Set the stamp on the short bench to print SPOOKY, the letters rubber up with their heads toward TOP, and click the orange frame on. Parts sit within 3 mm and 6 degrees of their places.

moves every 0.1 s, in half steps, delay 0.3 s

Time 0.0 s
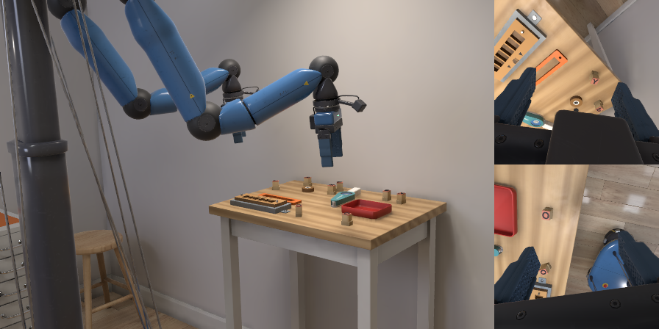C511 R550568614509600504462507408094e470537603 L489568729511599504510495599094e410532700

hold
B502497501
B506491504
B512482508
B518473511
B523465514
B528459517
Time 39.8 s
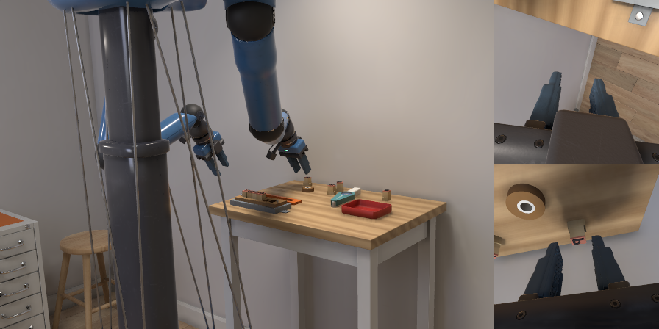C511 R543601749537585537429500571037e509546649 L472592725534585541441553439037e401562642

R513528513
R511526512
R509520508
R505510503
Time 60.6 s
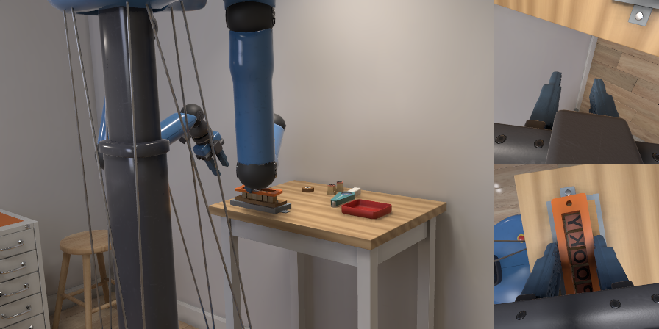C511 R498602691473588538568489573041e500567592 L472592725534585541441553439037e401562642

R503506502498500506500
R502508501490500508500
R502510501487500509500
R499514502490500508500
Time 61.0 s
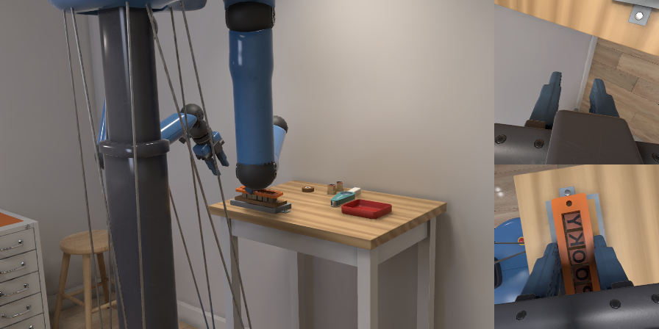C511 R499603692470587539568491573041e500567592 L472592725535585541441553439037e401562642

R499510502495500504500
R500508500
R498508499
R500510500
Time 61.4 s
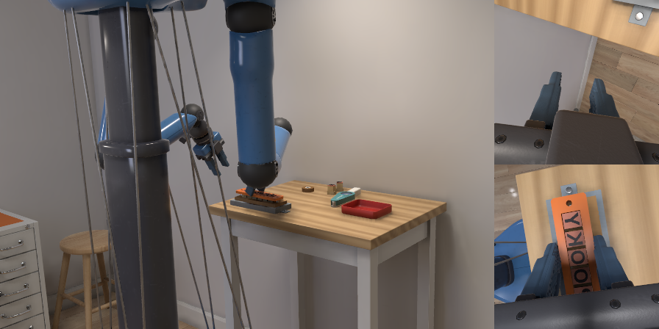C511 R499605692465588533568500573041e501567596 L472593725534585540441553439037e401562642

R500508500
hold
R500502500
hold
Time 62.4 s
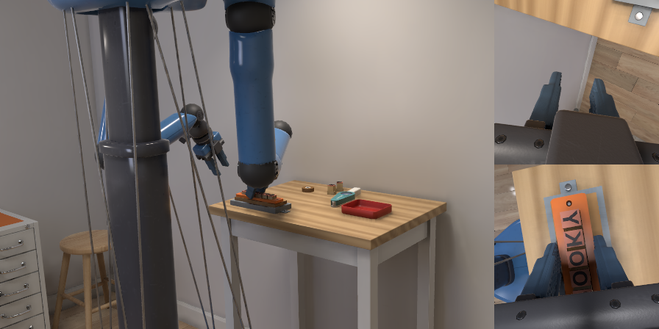C511 R498607692465588533568500573041e501567596 L472592725535585541441553439037e401562642

R500524500
R501526498
hold
hold
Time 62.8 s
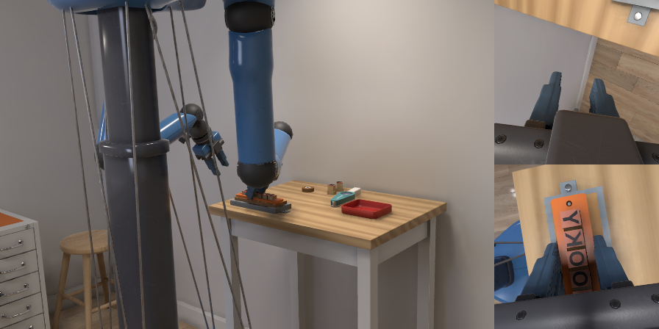C511 R498607692465587534568500573041e501567596 L472592724535585541441553439037e401561642

hold
R500518500
R500510500
R500502500
R500496500
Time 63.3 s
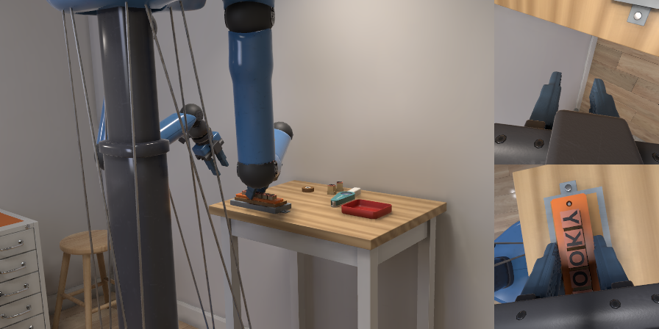C511 R498607692464587534568499573041e501567595 L472592724535585541441553439037e401562642

R500494500
hold
hold
hold
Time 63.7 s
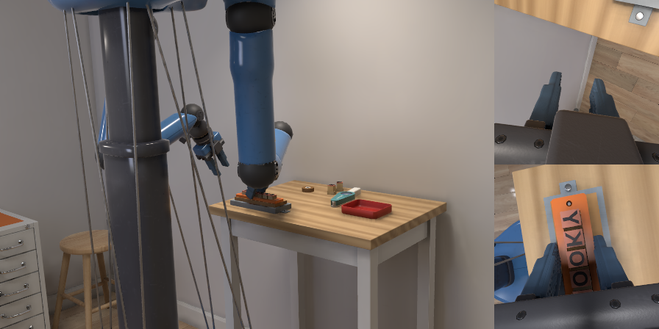C511 R499607692465588533568500573041e501567595 L472592725534585541441553439037e401562642

hold
R500502500
R500504500500500500521
hold
hold
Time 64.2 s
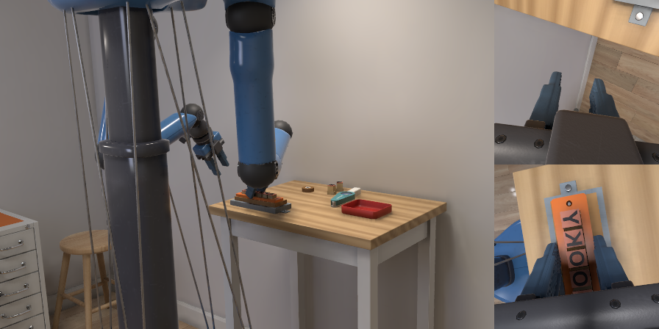C511 R498607692465588533568500573041e501567595 L472592725535585541441553439037e401562642

hold
hold
hold
R500498500
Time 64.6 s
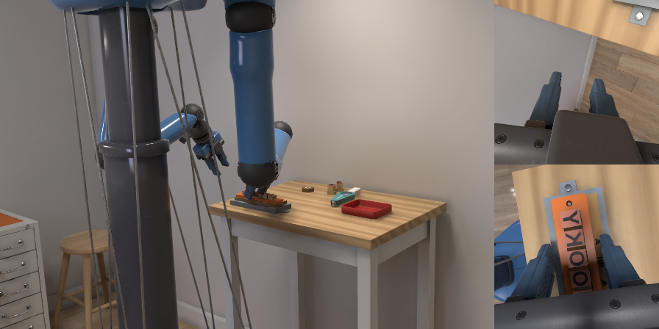C511 R498607692465588533568500573062e501567595 L472592725535585541441553439037e401562642

R500482500
R500462500
R503444502501500498500
R512434507503502495500
R532434525508504484500
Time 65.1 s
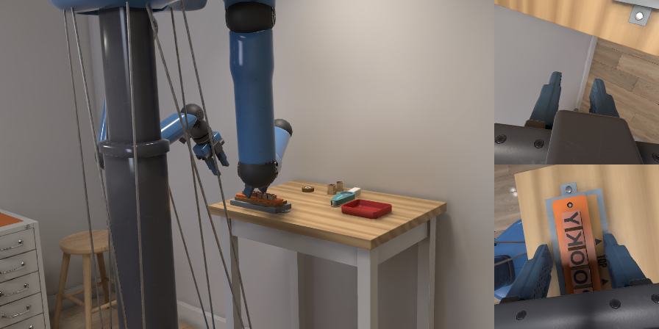C511 R498605692465588533568500573062e501567596 L472592725534585541441553439037e401562642

R549440538512506474500
R546454536509506475500
R535470527506506483500
R519486514504502490500
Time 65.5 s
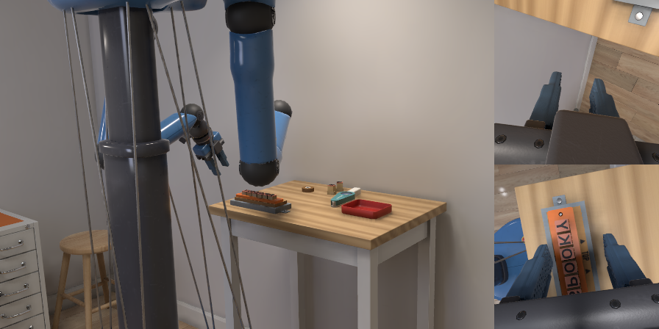C511 R505589697476589539569488571062e502566601 L472592725535585541441553439037e401562642

hold
hold
hold
hold
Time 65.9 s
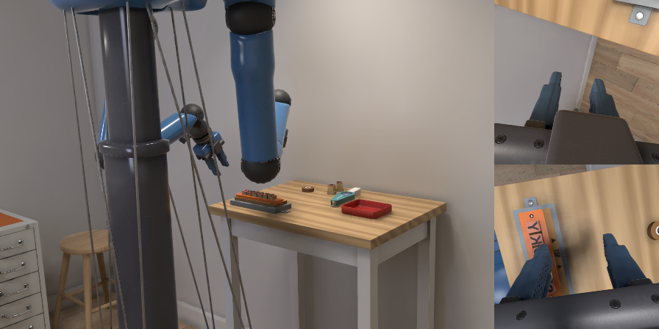C511 R510585700485590542570480569062e503566605 L472592725534585541441553439037e401562642

hold
hold
hold
hold
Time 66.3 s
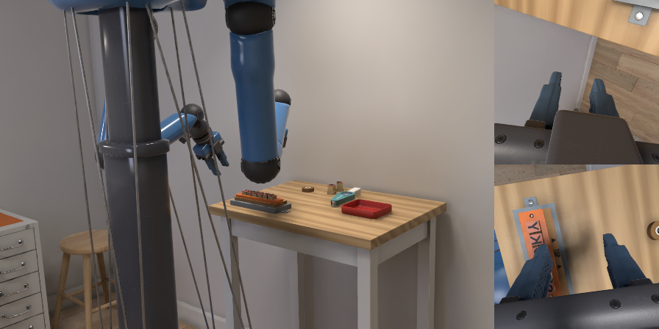C511 R510585700485590542569480569062e503566605 L472592725534585541441553439037e401562642

hold
hold
hold
hold
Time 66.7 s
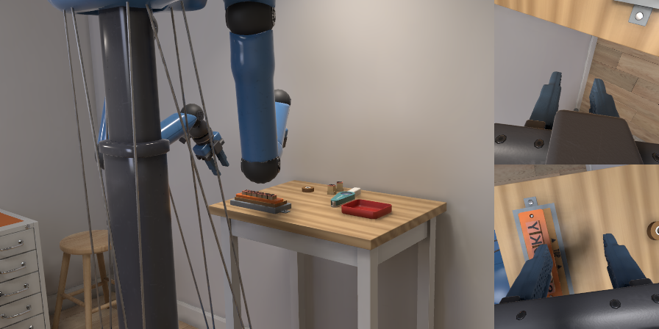C511 R510585700485590542569480569062e503566605 L472592725534585541441553439037e401562642

done
